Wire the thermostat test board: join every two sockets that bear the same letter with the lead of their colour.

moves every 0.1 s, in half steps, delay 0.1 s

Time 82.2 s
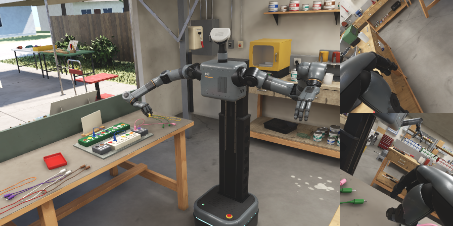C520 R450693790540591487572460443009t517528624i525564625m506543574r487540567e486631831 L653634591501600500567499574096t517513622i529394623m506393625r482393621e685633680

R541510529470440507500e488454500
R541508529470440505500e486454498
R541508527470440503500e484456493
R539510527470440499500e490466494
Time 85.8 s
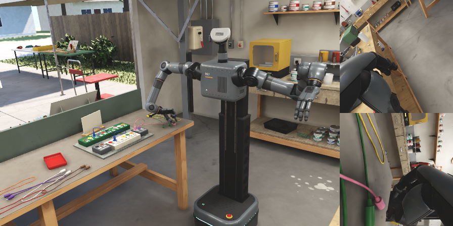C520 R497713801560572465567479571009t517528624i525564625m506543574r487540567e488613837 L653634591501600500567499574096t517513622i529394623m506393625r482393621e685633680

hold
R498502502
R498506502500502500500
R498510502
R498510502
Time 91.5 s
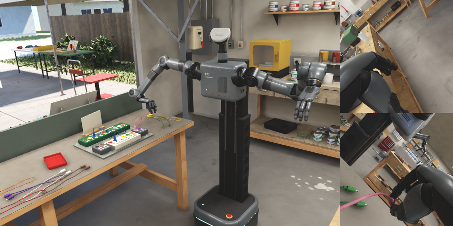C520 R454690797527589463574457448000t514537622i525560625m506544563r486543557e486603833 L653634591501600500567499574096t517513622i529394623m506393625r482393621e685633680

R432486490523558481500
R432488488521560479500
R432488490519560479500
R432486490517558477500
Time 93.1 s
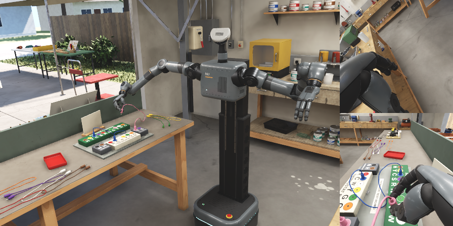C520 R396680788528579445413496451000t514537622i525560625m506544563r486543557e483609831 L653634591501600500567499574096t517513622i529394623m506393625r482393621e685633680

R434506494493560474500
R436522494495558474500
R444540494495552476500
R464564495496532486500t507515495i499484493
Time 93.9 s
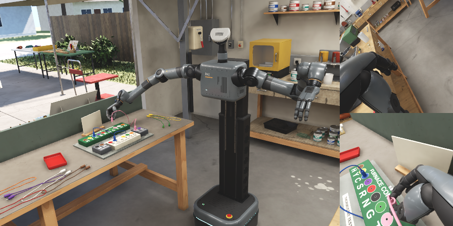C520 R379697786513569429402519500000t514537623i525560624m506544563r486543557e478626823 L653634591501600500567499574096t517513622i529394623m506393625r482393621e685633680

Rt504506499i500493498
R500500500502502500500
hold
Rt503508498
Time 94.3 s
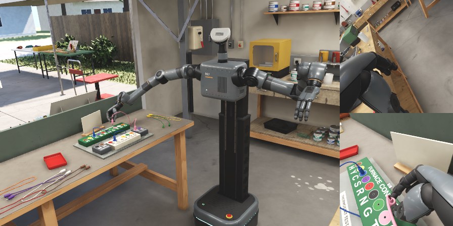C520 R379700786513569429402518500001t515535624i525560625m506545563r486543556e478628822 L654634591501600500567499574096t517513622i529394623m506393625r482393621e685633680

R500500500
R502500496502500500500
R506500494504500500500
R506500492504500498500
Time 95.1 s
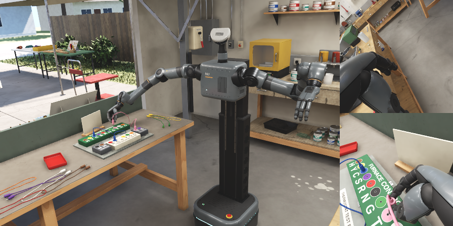C520 R380700784514572432402520501001t515535624i525560625m506545563r486543556e478625824 L653634591501600500567499574096t517513622i529394623m506393625r482393621e685633680

R506502492504500498500t501508498
R508502492504500498500
R506500492
R506500492504500498500
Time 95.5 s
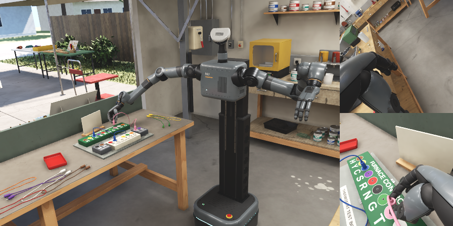C520 R382700782514574434402521502001t514536623i525560625m506545563r486543556e478623824 L653634591501600500567499574096t517513622i529394623m506393625r482393621e685633680

R506502490504500498500
R506500490504500498500
R506502492504500498500
R504504496
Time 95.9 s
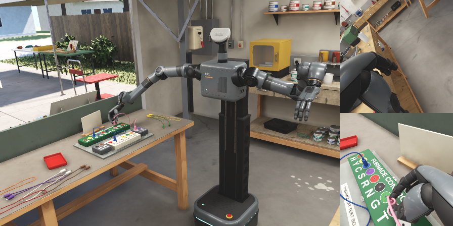C520 R383701780515575436402522502000t514536623i525560625m506545563r486543556e478621824 L653634591501600500567499574096t517513622i529394623m506393625r482393621e685633680

R502508498
R500508500
R500506500
R500506500
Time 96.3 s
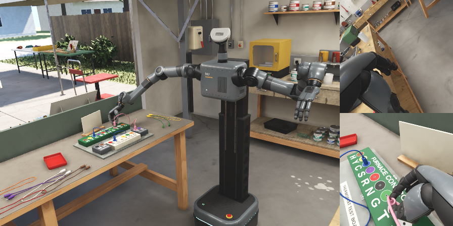C520 R384702780516576437403522502000t514536623i525560625m506545563r486543556e478621824 L653634591501600500567499574096t517513622i529394623m506393625r482393621e685633680

R500506500
R500506500
R500506502
R500508500
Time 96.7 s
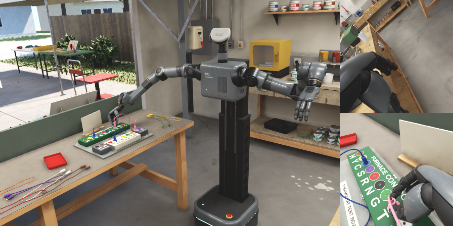C520 R384703780516576437402522502000t514536623i525560625m506545563r486543556e478622824 L654634591501600500567499574096t517513622i529394623m506393625r482393621e685633680

R500508500t503509497
R500500500t503510497i499491497
Rt503511496i499490496
hold
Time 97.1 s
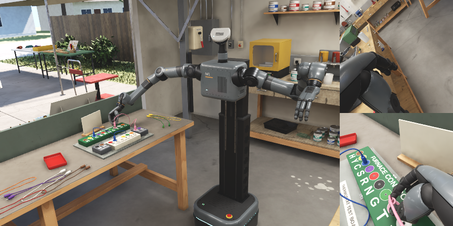C520 R384703780516576437403522502000t514536623i525560625m506545563r486543556e478622824 L654634591501600500567499574096t517513622i529394623m506393625r482393621e685633680

hold
hold
hold
Rt503507498i500493498
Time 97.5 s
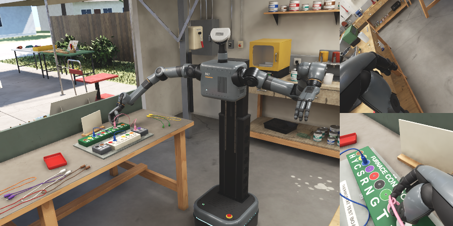C520 R384703780516576437403522502000t514536623i525560624m506545563r486543556e478622824 L654634591501600500567499574096t517513622i529394623m506393625r482393621e685633680

R500502500
R500504500
R500506500
R500508498t502509497i499491497
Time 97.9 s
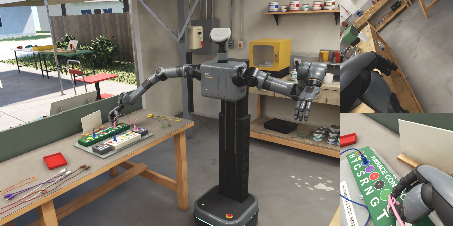C520 R383704780516576437402522502000t514536623i525560625m506545563r486543556e478622824 L654634591501600500567499574096t517513622i529394623m506393625r482393621e685633680

R500510498t502511497i499489497
Rt503513496i499488496
R502510500t503515495i499486495
R500510500t504516494i499485494
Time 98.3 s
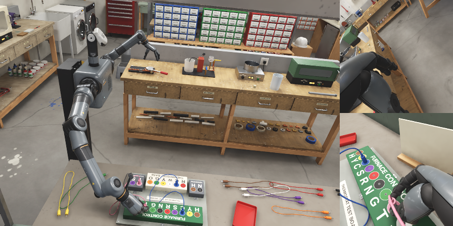C532 R490781468541576551557522421000t513536623i525559625m506545563r486543556e398700517 L478710797499600500400499509096t517513622i529394623m506393625r482393621e388710768

R500510500t505517494i499484493
hold
R500510500
hold
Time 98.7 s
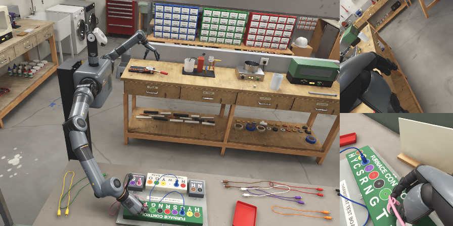C532 R490781468541576551557522421000t513537623i525559624m506545563r486543556e398700517 L478710798499600500400499509096t517513622i529394623m506393625r482393621e388710768

hold
R501502498500500500500
hold
hold
hold
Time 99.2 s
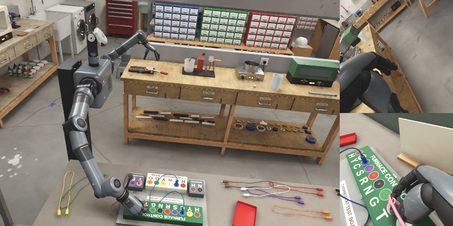C532 R490781468542576551557522421000t513536623i525559624m506545563r486543556e398700517 L478710797499600500400499509096t517513622i529394623m506393625r482393621e388710768

hold
R501500498
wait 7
R500502500t504513496i499488496
R500506500t501504499i499496499
R499508502t500499500i500501500
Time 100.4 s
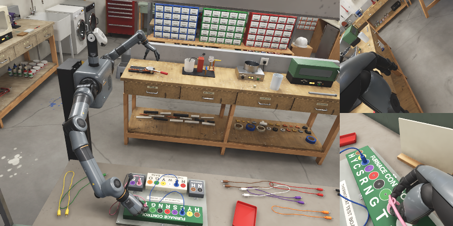C532 R490781468541576551557522421000t513536623i525559624m506545563r486543556e398700517 L478710797499600500400499509096t517513622i529394623m506393625r482393621e388710768

R499510502t500499500
Rt500498500i500502500
Rt500498500i500502500
hold
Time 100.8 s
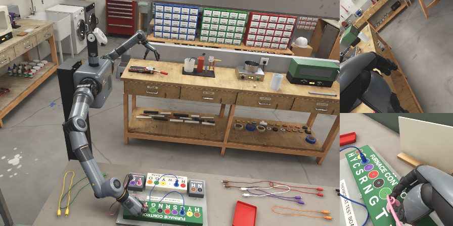C532 R490782468542576551557522421002t513534623i525561625m506545563r486543556e398701517 L478710797499600500400499509096t517513622i529394623m506393625r482393621e388710768

Ri500500499
Rt501498500i500499500m500499503r500499503
Rt503497500i500500501m500499507r500498506
R500498500i500501501m500499507r500498506
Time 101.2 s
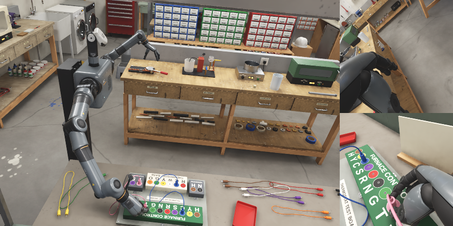C532 R490782468542576551557522421004t513533623i525562624m506545564r486543556e398701517 L478710797499600500400499509096t517513622i529394623m506393625r482393621e388710768

R502488501497500497500r500499505
R502478501495500496500t501499501m500500504r500499504
R502474501494500495500m500500503r500499503
R502474501495500493500m500500503r500500503
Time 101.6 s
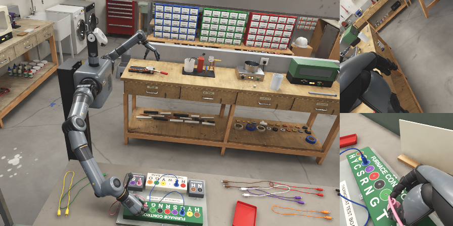C532 R490780468543576549557520420007t516530623i525563625m506544571r487541563e397699517 L478710797499600501400499509096t517513622i529394623m506393625r482393621e388710768

R502484501t501500500r500500502
hold
Rm500500501
hold
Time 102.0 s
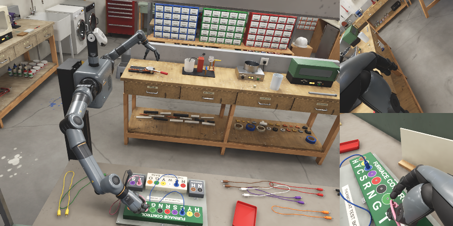C532 R490777468545576547558516420007t517530624i525563625m506544574r487540566e395696517 L478710797499600500400499509096t517513622i529394623m506393625r482393621e388710768

hold
Rt500503500i500496500
Rt500505500i499494500
Rt500505500i499494500
R501502498t500505500i499494500
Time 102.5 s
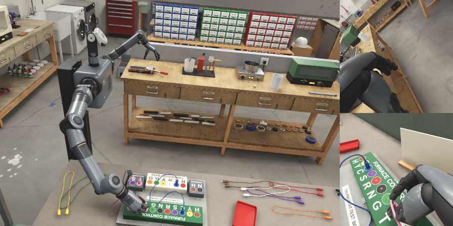C532 R490777468545576547558516420002t517533624i525559625m506544575r487540566e395697517 L478710797499600500400499509096t517513622i529394623m506393625r482393621e388710768

Rt500505500i499494500
R500504500t500505500i499493499
Rt500501500i500496499
R499508502t500507498i499491497m500500499r500500499
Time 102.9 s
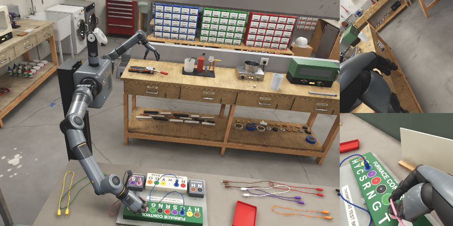C532 R490777468545576547558516420000t517536624i524554626m506544575r487540566e395697517 L478710797499600500400499509096t517513622i529394623m506393625r482393621e388710768

R500512500t501513496i499486495m500500497r500500497
R500516500t502516495i499484494
R500520500m500500497r500500497
R498522499t502517495i499485494m500500497r500500497
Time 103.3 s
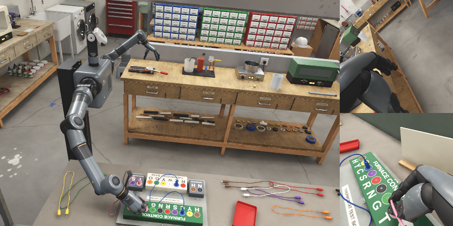C532 R490777468545576547558516420000t516536624i524551625m506544572r487540564e395698517 L478710798499600500400499509096t517513622i529394623m506393625r482393621e388710768

R498526499m500500497r500500497
R500530500m500500497r500500497
R500534500
R500536500i499486494m500500497r500501497
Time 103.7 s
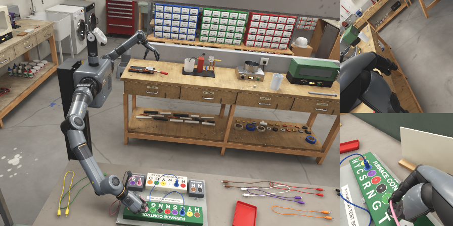C532 R490778468546575547558516420000t517535625i524550625m506544569r487540560e396699517 L477710798500600500400500509096t517513622i529394623m506393625r482393621e388710768

R498536499
R497538500
R497542500m500500497r500501499
R497546500
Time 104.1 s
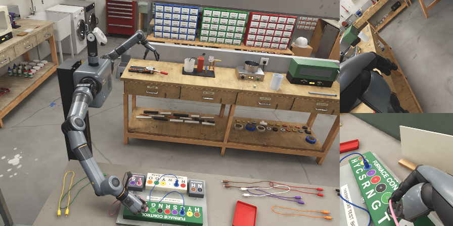C532 R491779468546575547557515420000t518535625i524550625m506544566r487541558e396701517 L477711799500600500400500509096t517513622i529394623m506393625r482393621e388710768

R505510491502500501500
hold
hold
hold
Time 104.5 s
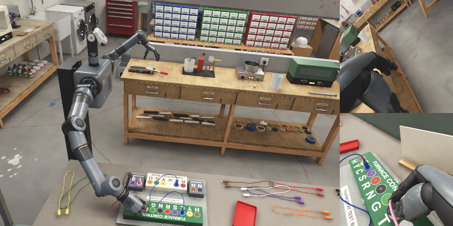C532 R491779467546574548558517420000t518534625i524549625m506544564r487542557e397701517 L478710798499600500400499509096t517513622i529394623m506393625r482393621e388710768

R500512497
hold
hold
R501504496500500500500
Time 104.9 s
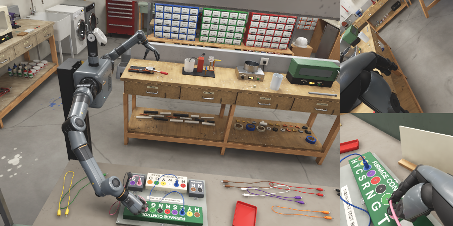C532 R491779467546575548558516420000t517534625i524549625m506544564r487542557e397701517 L478710798499600500400499509096t517513622i529394623m506393625r482393621e388710768

hold
hold
hold
R501502498500500500500
hold
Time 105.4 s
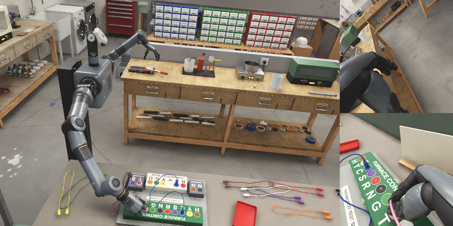C532 R491779468546574549558517420000t517534625i524549625m506544564r487542557e396700517 L478710798499600500400499509096t517513622i529394623m506393625r482393621e388710768

hold
hold
hold
R501502498500500500500
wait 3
Rt502517494i499487494m500501500r500501500
Rt502510497i500496498m500500504r500500503
Rt501499498i501509500m500498507r500499505
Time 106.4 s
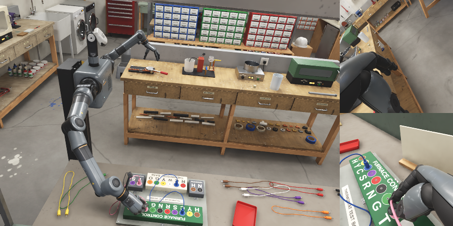C532 R491778468546574549558517420000t516535625i524549625m506544564r487542557e396700517 L478710797499600500400499509096t517513622i529394623m506393625r482393621e388710768

Rt501494499i502514500m500500507r500497508
Rt500493499i501515500m500500506r500498507
R501500498t500494500i501509501m500501505
Rt500497500
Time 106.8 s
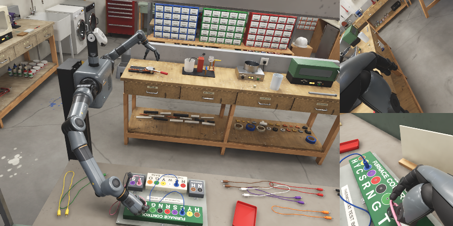C532 R491779467546574549558517420006t517530623i525562624m506544571r487540565e396700517 L478710797499600500400499509096t517513622i529394623m506393625r482393621e388710768

Rt500499500
Rt500501500i500499500
hold
R495496493
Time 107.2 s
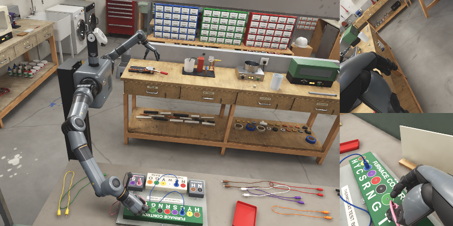C532 R491779468546574549558517420010t517528623i525565625m506544575r487540567e396700517 L478710797499600500400499509096t517513622i529394623m506393625r482393621e388710768

R485484480497500500500
R470462470493500499500
R452434474488498498500
R441424483481494498500
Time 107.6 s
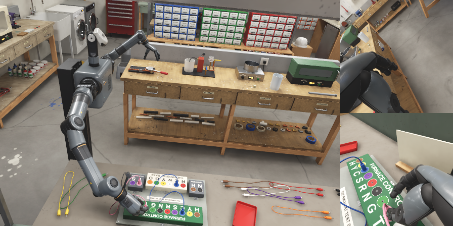C532 R488775464546576547558515420009t517529623i525564625m506544575r487540567e394697517 L478710797499600501400499509096t517513622i529394623m506393625r482393621e388710768

R447452498478492498500
R455486508480492499500
R458504507480494499500
R458506504480494499500
